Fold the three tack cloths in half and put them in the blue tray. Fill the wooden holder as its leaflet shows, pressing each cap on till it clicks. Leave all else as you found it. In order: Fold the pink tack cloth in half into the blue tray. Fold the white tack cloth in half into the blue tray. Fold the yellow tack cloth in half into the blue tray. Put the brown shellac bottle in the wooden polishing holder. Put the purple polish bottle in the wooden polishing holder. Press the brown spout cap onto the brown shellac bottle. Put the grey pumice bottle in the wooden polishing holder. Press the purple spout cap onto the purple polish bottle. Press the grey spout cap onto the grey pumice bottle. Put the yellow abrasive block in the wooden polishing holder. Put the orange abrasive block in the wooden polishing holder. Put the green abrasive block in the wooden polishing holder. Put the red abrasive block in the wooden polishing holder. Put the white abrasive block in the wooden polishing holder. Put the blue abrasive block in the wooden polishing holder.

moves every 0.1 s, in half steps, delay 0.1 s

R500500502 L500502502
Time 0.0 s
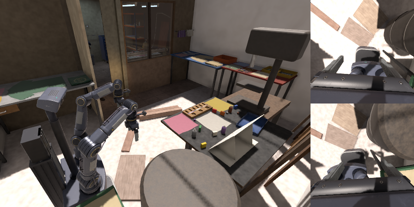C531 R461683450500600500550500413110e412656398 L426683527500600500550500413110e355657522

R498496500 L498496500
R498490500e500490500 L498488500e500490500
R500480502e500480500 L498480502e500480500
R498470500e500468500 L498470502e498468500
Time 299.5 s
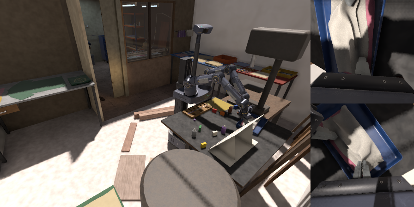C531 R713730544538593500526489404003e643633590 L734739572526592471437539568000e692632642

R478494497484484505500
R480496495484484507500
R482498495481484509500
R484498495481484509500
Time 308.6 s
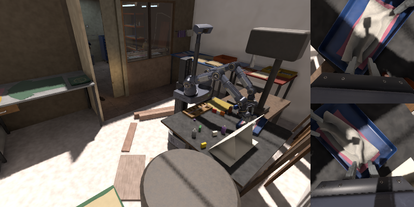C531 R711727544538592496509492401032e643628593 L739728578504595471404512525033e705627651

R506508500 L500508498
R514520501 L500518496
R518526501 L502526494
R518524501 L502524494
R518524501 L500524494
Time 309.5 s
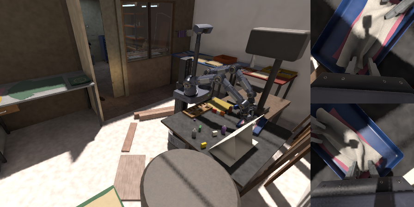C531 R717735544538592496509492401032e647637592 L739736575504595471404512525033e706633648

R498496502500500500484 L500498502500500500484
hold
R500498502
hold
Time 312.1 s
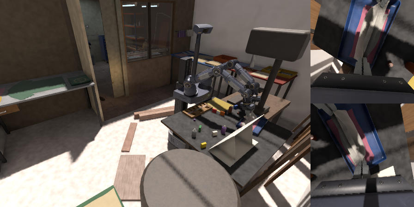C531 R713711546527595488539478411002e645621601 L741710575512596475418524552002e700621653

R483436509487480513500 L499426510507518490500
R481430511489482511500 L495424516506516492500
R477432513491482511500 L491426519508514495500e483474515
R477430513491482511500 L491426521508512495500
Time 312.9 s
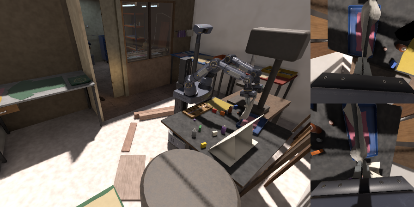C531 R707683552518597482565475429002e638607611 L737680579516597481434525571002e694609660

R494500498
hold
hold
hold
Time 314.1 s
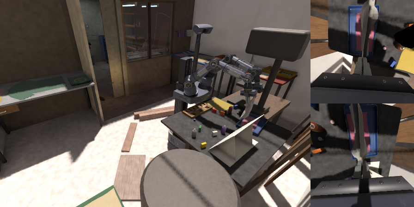C531 R707683552518597482566475429002e638607612 L737680579516597481434525571002e694609661

hold
hold
hold
R492500498 L502500506
R486498507500498506500 L486496507504500500500
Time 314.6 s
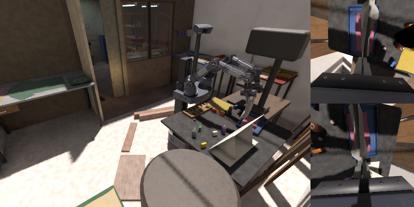C531 R707683552518597482566475429002e638607612 L737680579516597481434525571002e694609661

R475494516502494508500 L467492508506500502500
R451494511503494508500 L446492503508502504500
R428494500505494508500 L428494494508502504500
R416496493505492508500 L419496485506504506500
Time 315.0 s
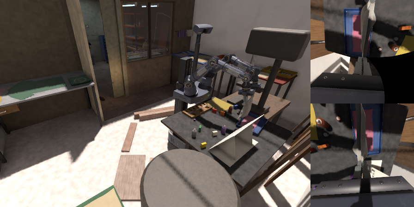C531 R698682553513598485570480431002e633603612 L727678579513598485435520573002e690608660

R416496491506492506500 L421496485506504506500
R416496493503492508500e460478498 L423496487506504506500
R416494491503492508500e462482498 L421494487506504506500
R418494493505492508500e462484496 L423494487506506506500
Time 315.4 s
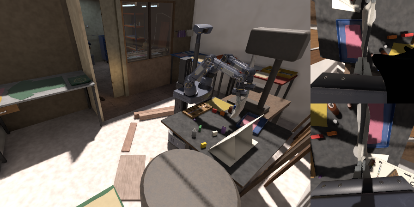C531 R682681551509599488574486435002e625599611 L713678576509599489436514575002e686608658

R419496489505494508500 L425496485506506504500
R423498477504492506500 L427500473504504502500
R428502465502492504500 L432504462500504500500
R432504460502492504500 L435504454498506500500
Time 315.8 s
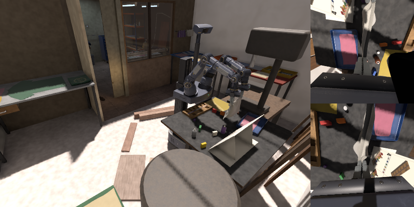C531 R666681547505600492578491439002e617596610 L697677571506599492438510578002e680610654

R432504460502492504500 L437504456
R430504460502490502500 L435504456500504498500
R430504460502490502500 L435504456500506498500
R430504458502492504500 L435504454498506498500
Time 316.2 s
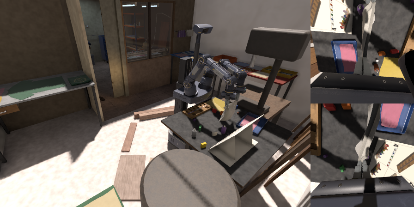C531 R650682537504600495583494444002e609597604 L682679560507599491441511580002e672622643

R436502462502492504500 L441504456498504500500
R459502477 L461504476
Re504504496
hold
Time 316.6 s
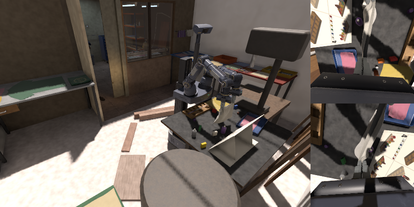C531 R641683531503600496585496447002e607598601 L673680553507599491443512581002e667633637

L504496506
hold
R498498500
hold
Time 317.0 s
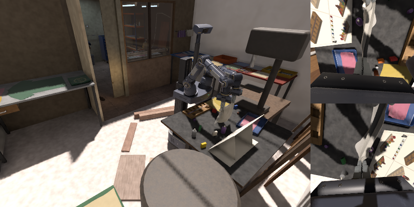C531 R641683531502600496585496447002e608598601 L673680553506599490443512581002e668633637

hold
R500498504 L502498506
L503498508
hold
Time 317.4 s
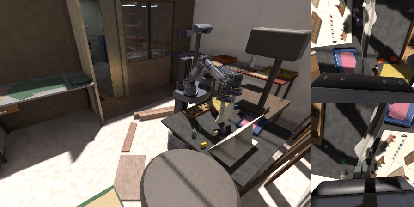C531 R641683531502600496585496447002e608599601 L673680553506599490443512581002e668633637

hold
hold
hold
hold
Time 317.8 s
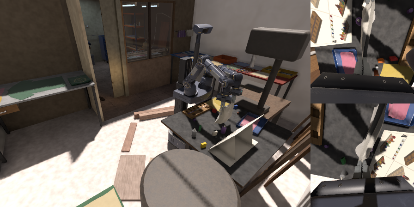C531 R641683531503600496585496447002e607598601 L674680554506599490443512581002e668632637

hold
hold
hold
hold
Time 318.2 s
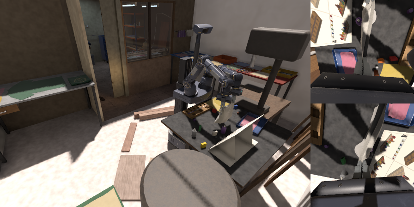C531 R641683531503600496585496447002e607598601 L674680554506599490443512581002e668632637

R486512495494502496500 L488518499496500496500
R475526488489506491500 L476536493492500494500
R467532486485510489500 L469544488490500493500
R469532486485510489500 L471542486490502493500
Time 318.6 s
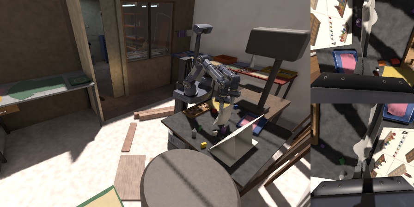C531 R637688529508599489582488444002e604597602 L669686551510599486443517581002e665630638

R469532486485508489500 L471544486490500493500
R473534488487508491500 L473544490490500493500
R486538505492512494500 L486546507
R502542526498514496500 L502544526e489474515
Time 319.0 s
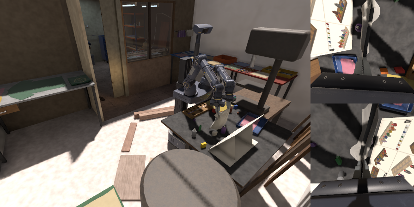C531 R632694527513597481578478441002e600597601 L664694549513597481444523580002e661630638

R507546547500514498500 L507546547
R500546558500512498500 L500546560
R490546560500512498500 L490546564
R482548559502514498500 L484548561
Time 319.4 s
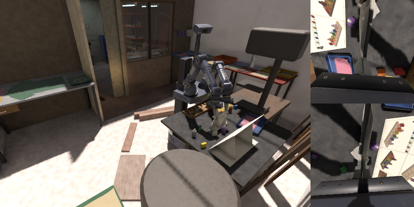C531 R632706537513597480571476433002e601596603 L664706560513597480444524580002e659620645

R476552559502514498500 L478554561
R474554559502512498500 L476554559
R472554556502508498500 L474554559
R473552554 L475552555
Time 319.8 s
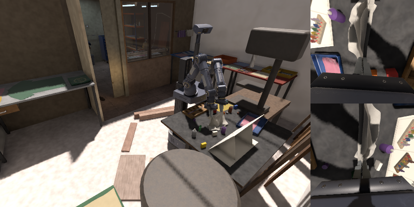C531 R627717549513597480564476427002e601596603 L659717571513597480444524580002e655616648

R473552554 L475552555
R475550553 L475550555
R475548551 L477548553
R475546549 L477546551
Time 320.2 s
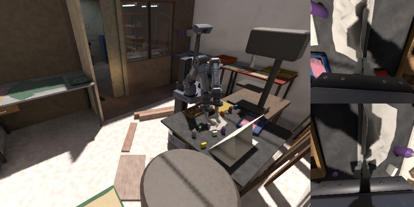C531 R622728560513597480564476427002e600599598 L654728582513597480444524580002e649616649

R477542549498500500500 L479542549498500498500
R479536543 L479536545
R482528537498500500500 L484530539
R486520527498500500510 L488520527500500500510
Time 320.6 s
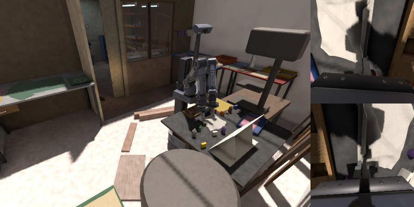C531 R617736568514597479564476427002e599603593 L649736591514597479445525579002e643617650

R493508518500500500509 L493508518500500500509
R496502508500500500500 L497502510
R498498504
hold
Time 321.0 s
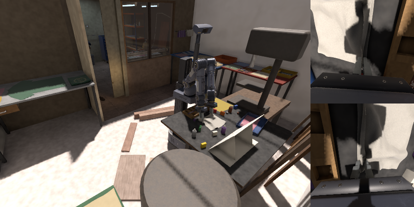C531 R616738570514597479564475427011e599604592 L649738593514597479445525579011e642617651

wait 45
R500498502500500500511 L500498502500500500511
hold
L500498504
hold
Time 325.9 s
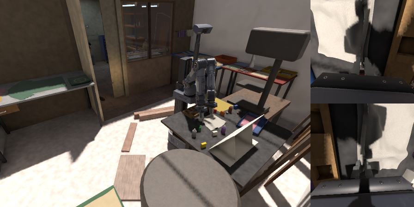C531 R616738570514597479564475427016e599604592 L649738593514597480445525579011e642617651

hold
hold
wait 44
R500498504
R497498510 L498498508
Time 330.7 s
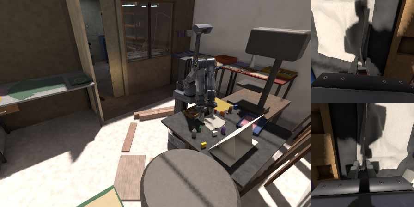C531 R616738570514597479564475427022e599604592 L649738593514597480445525579022e642617651

R495496514 L495496514
R493494516 L493494516
R493488516500500500511 L493488516500500500511
R493468518504506502500 L491468517504500504500
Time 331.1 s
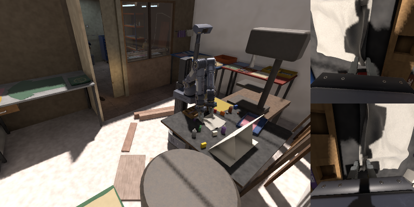C531 R615737572514597479564475427022e598603593 L648737595514597480445525579022e641616652

R495448516510510505520 L493448516510500507520
R504452498514510507500 L506452500513500509500
R511468477515508509510e534486530 L515468479513500511530
R514478463515506511500e545500513 L522480467515500511500
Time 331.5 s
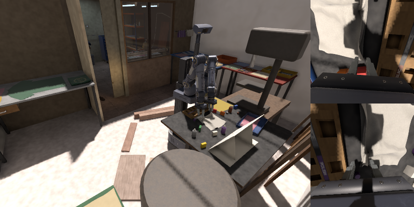C531 R614729574510598484561481423042e599596602 L647729597510598485444518581022e647611655

R516478463515506511509e542504507 L522480467515500511539
R514478465515506509500e536508500 L520478469515500511500
R514480469513504509500e530510494 L520480473513500509500
R509486481508502506500e520508493 L513486485508500506500
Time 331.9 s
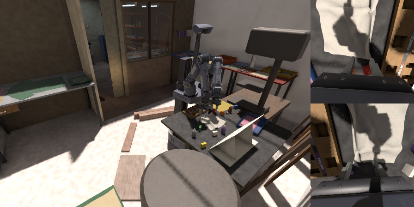C531 R618725565502600497557496418061e608597604 L652724589502600497443503582057e660615648

Re508504497
hold
L498498502
hold
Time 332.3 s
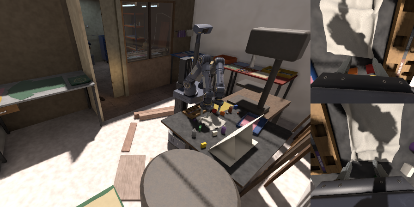C531 R619723563500600499557500418061e609598603 L653723587499600500443500582061e662615648

R500502500500502500500 L500504500
R502520492500506500500 L502524492500504500500
R505540482500512500500 L503548480500506500500e494542470
R506550474500516500500 L506562474500506500500
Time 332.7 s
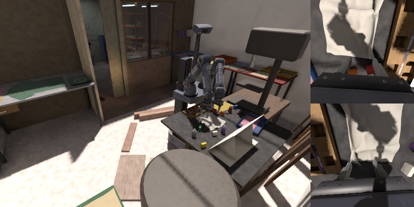C531 R619726562500600500555500416061e612601600 L653726586500600500444500583061e661619645

R506548474500514500500 L505558476500504500500
R503540488500510500500 L503542486
R502530500 L500524496498502500500
R498526506 L500518502
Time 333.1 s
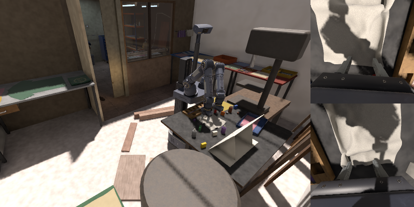C531 R620736558499600500547500412061e615608592 L654737581499600500446499584061e661627640

R498522506 L500514504
R498514504 L500510502
hold
hold
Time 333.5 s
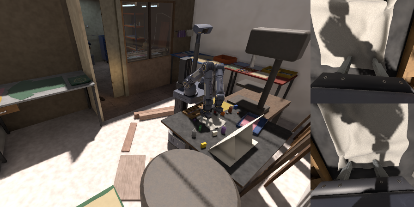C531 R619740558499600500547500412061e616610590 L654740581500600500447500585061e661628639

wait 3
L500496500
hold
hold
L500500502
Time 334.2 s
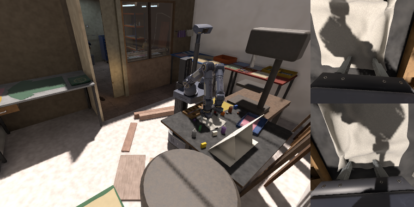C531 R619740558500600500547500412061e616610590 L654740581500600500447500585061e661629639

hold
hold
R502502504 L500500502
R502506502 L500504502
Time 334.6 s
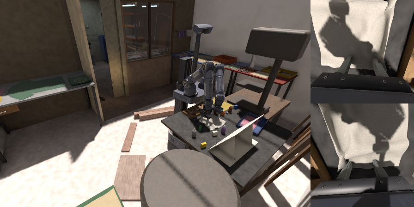C531 R619740558500600500547500412061e616610590 L654740581500600500447500585061e661629639

R500506502 L500508502
R500506502 L500506502
L500504502
hold
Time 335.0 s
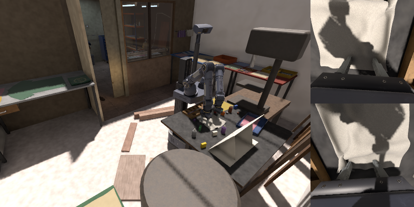C531 R620741558500600500547500412061e616610590 L654741581500600500447500585061e661629639

hold
hold
R500504502500500500490 L500504502500500500490
hold
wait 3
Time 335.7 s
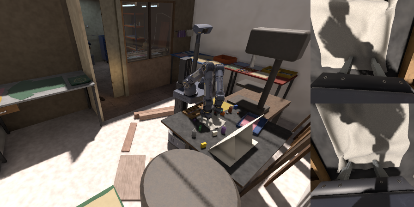C531 R620741558500600500547500412055e616611590 L654741581500600500447500585052e661630639

hold
R500504504500500500490 L500504504500500500490
R500504504500500500490
R500504504500500500497 L500504504500500500497
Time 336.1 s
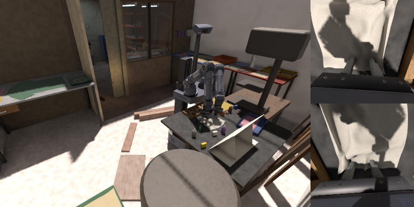C531 R620741558500600500547500412044e616611590 L654741581500600500447500585043e661630639

hold
R500504504500500500497
hold
R500504502500500500490 L500504504500500500490
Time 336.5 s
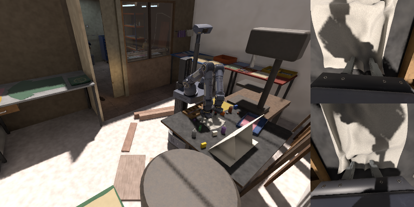C531 R620741558500600500547500412042e616611590 L654741581500600500447500585041e661630639

R500504502500500500490
R500504504500500500497 L500504504500500500497
hold
R500504504500500500490 L502504504500500500490
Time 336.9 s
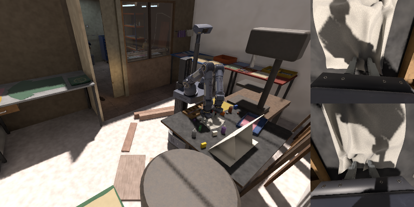C531 R620741558500600500547500412032e616611590 L654741581500600500447500585031e661630639

R500504502500500500490
R500504502500500500497
hold
R498504504500500500490 L500504504500500500490
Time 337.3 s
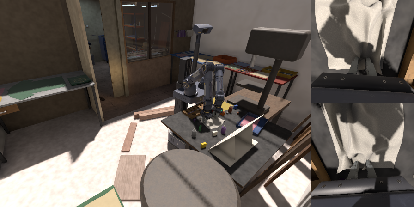C531 R620741558500600500547500412022e616611589 L654741581500600500447500585022e661630639

R498504504500500500490
R498504504500500500496 L500504504500500500497
hold
R498504504500500500493 L500504504500500500494
R498504504500500500493 L500504504500500500494
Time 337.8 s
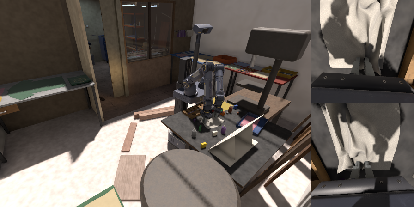C531 R620741558500600500547500412013e615611589 L654741581500600499447500585013e661630639

R500504504500500500494
R500504504500500500494
R500506504500500500495
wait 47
R498498502 L500502502
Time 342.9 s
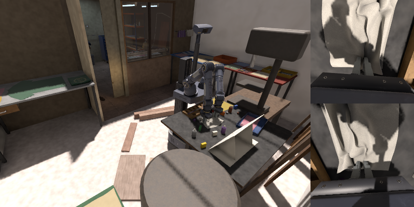C531 R620741558500600499547499412010e615610589 L654741581500600499447501585009e661629639

R498492502 L500494502
R498482502e505490512 L500484504
R500474504500498500500e505484518 L500478504
R502468504e499482520 L502470504500500500495
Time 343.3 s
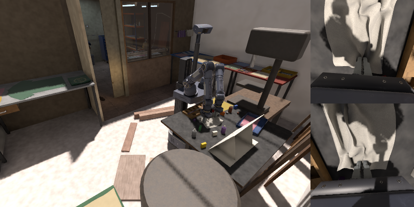C531 R619738558500600500548500412002e615608592 L654738581500600499447500585004e661627640

R500464502e493480520 L502464504
R500460500500498500500 L502458502
R500456502 L502458504
R500454500500498502500 L502456504500498500500
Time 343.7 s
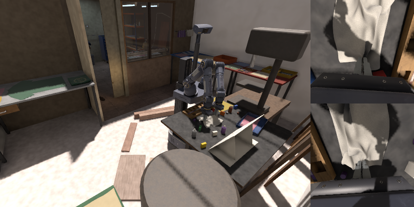C531 R619730558500600500549500413002e613603597 L654730581500600500447500585003e661623643

R498452500500498502500 L502452504
R498450500500498500500 L502450502
R498448500500498500500 L502448502
R500444502500496500500 L502444502
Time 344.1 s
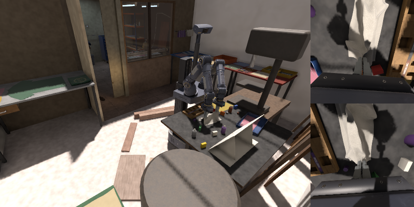C531 R619721557500600500550500413002e611599601 L655721581500600500446500584003e662619645

R500442502 L504442502
R500440502500498500500 L504440502
R500440500500498500500e480480533 L502440502500498500500
R500436500500496500500e478480533 L502436502
